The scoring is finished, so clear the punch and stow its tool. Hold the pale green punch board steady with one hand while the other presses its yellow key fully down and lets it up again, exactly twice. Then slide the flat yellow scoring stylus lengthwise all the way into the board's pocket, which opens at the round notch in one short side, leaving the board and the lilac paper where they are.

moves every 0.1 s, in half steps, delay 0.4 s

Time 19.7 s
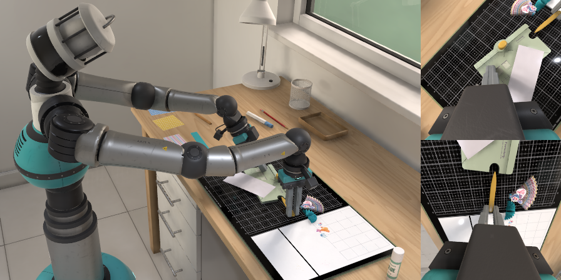C531 R563723518506600501596494527010e495665499 L548721571553583482466500406000e452673603

R501514503
R500512500
R502502501
hold
hold
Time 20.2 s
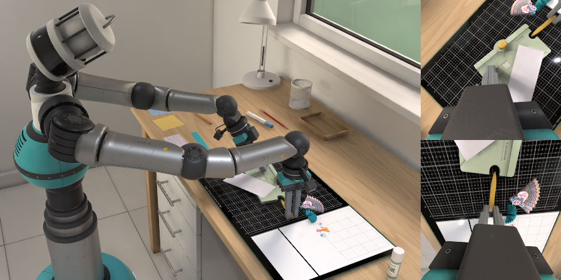C531 R562725519506600501596494527010e494666499 L548721571553583482466500406000e452673603

R500502500
hold
hold
R502498501
R502496501
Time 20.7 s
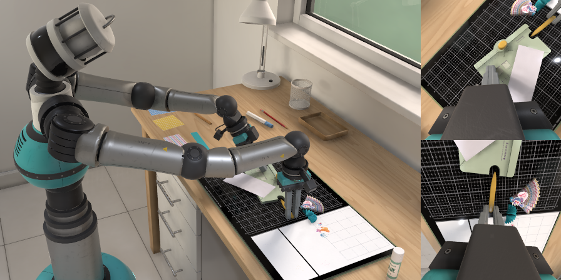C531 R562725519506600501596494527010e494666499 L548721571553583482466500406000e452673603

R502496501
hold
hold
hold
R499502502
R498502508499502502500
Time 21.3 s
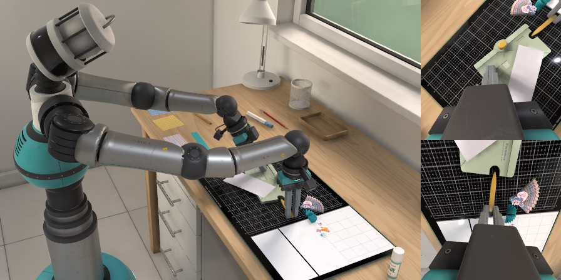C531 R562724519506600501596494527010e495665499 L548721571553583482466500406000e452673603

R497502510
R496500511
R497502510
R499502510
R498502512
R498500512
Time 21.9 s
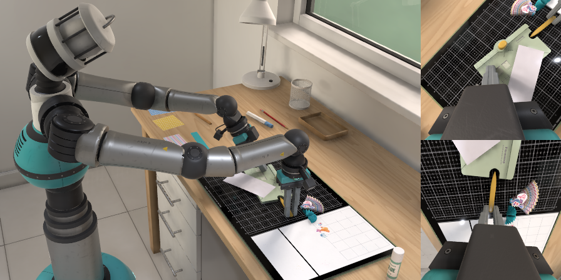C531 R562724520505600500596495526010e494666500 L548721571553583481466500406000e452673603

R498502512501500503500
R498502512
R498502512501500503500
R498502512
R498502512
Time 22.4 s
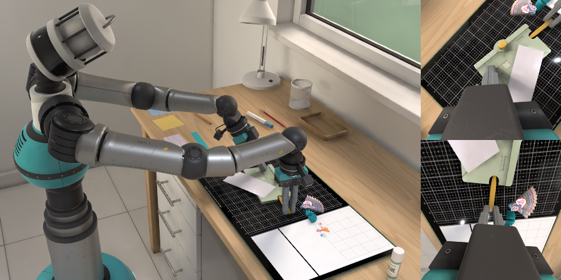C531 R561724523505600500596495526010e494666501 L548721571553583482466500406000e452673603

R499502510499500502500
R499502510
R498500512
R499500510
R499502510
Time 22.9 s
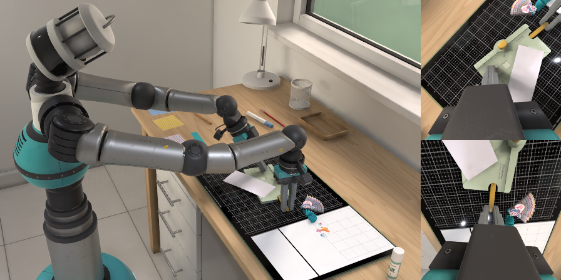C531 R560725527503600501596497526010e495665504 L548721571553583482466500406000e452673603

R499502510
R496502511
R496500511
R499500510
R498502512
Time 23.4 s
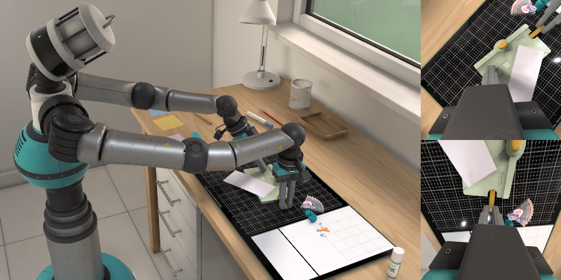C531 R559725529503600501596497526010e495665506 L548721571553583482466500406000e452673603

R498502512
R498502512499500502500
hold
R501500503
hold
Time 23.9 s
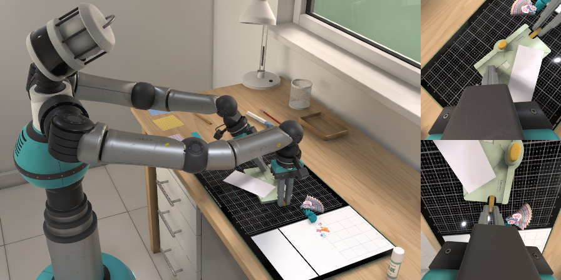C531 R558725533503600501596497526010e494666507 L548721571553583482466500406000e452673603

L497518501
R502502501500500500508
hold
hold
hold
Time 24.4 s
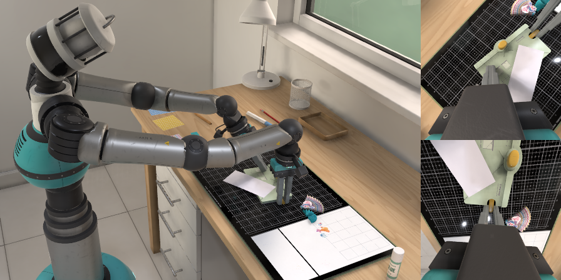C531 R558725534502600501597498526010e494665508 L548721571553583482466500406000e452673603

hold
R502502494
R505502485
R506502479
R507502477501502498500
R507502483
hold
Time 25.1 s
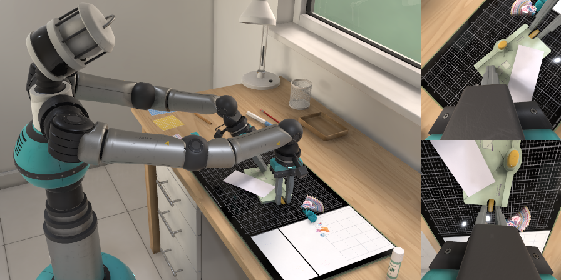C531 R558725533502600500596498526018e494665508 L548721571553583482466500406000e452673603

hold
hold
R500502500500500500482
hold
hold
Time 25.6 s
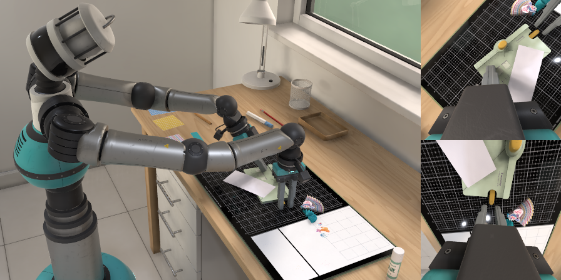C531 R559725529503600501597497525018e495666505 L548721571553583482466500406000e452673603

hold
hold
R501500503
R500500508
R498502512
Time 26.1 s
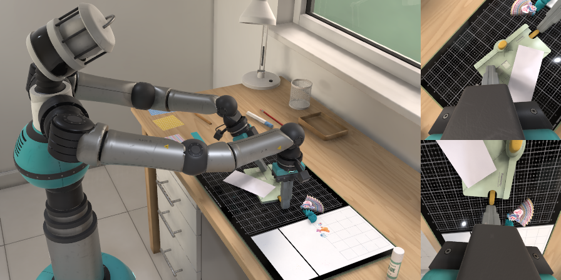C531 R559725529503600501597497525000e494666505 L548721571552583482466500406000e452673603

R498502512
R499502510
R498502512
R498502512
R498502512
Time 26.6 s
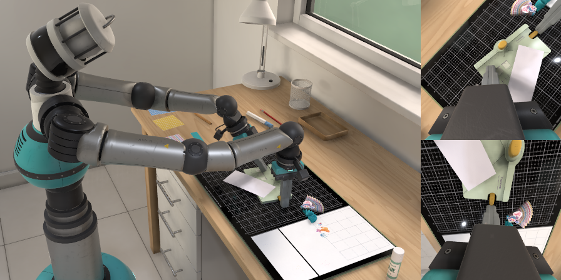C531 R559725531503600501597497525000e494666506 L548721571553583482466500406000e452673603

R499500510
R499500510
R499502510
R502502501 L502502501500500500500
hold
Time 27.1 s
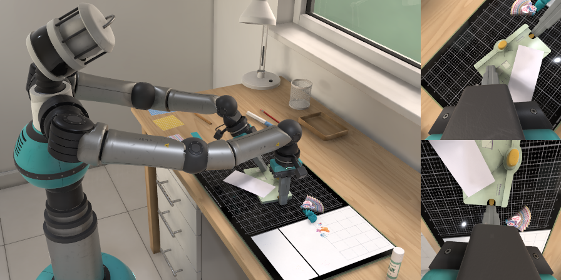C531 R558725534503600501597497525000e494666507 L548721571553583482466500406000e452673603

hold
hold
hold
hold
L498500499
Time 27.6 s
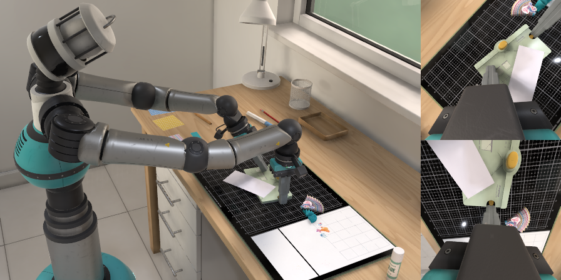C531 R558725534503600501597497525000e494666508 L548721571553583482466501406000e452673603

R502498494 L498492499
R502494488 L500480500
R503480484 L502468501
R505470485 L500464500
R503476490 L500476500
L500492500
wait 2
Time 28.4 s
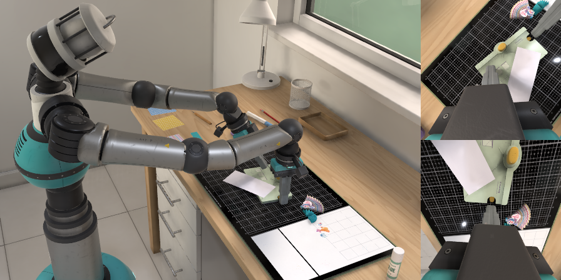C531 R559722532503600501597497525000e495665506 L548716571553583482466501406000e452671604

hold
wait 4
R495478494500500500540 L494480500500500500540
R491458487500500500540 L485460500500500500540
R482448471500500500540 L470448503500500500540
R473446460500500500540 L453448504500500500540
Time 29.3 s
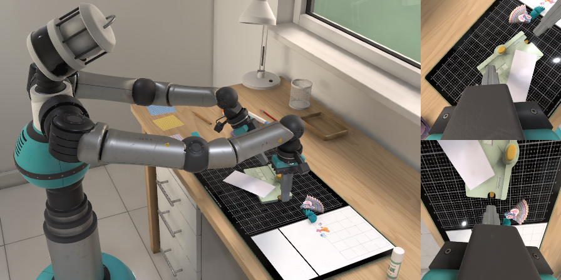C531 R559720531503600501597497525000e495664505 L548714571553583482466501406000e452670604

R467450450500500500540 L442450505500500500540
R467454450499500502540 L440454505499500502540
R473464460499500502540e491488449 L453464504499500502540
R480474475499500502534e491484462 L470476503499500502532
R491488487 L485488502
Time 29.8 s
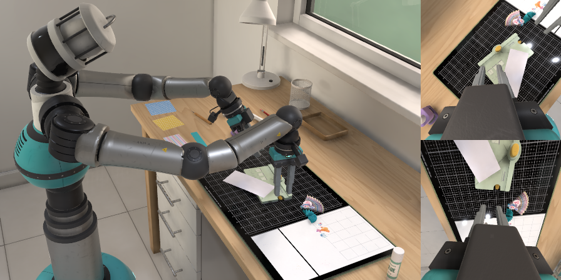C531 R554708524503600501597496525033e494664491 L540702571553583482466501406035e449669614

R499496497
R500500500
L500500500
hold
hold
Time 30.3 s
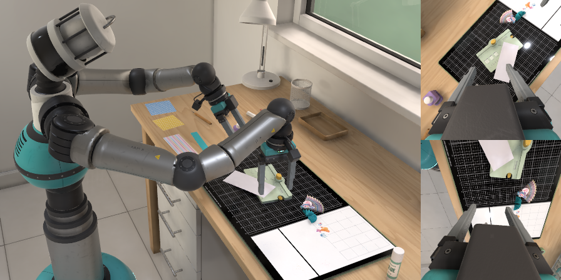C531 R549701517503600501597497525078e493662483 L531695572553583482467500406079e446668619

hold
hold
hold
hold
hold
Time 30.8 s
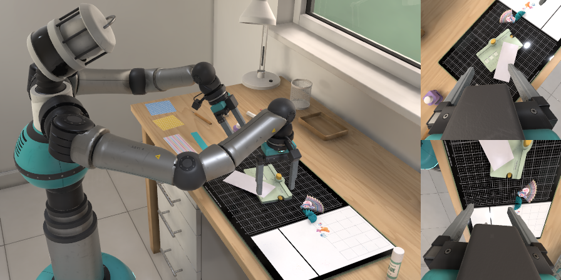C531 R549701517502600501597498525080e493661483 L531695572552583482467500406080e446668619

hold
hold
hold
hold
hold
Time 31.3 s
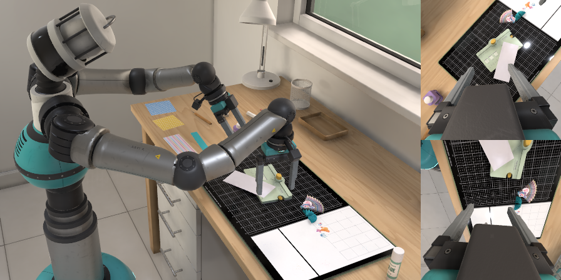C531 R549701517502600501597498525080e493661483 L531695572552583482467500406080e446668619

done
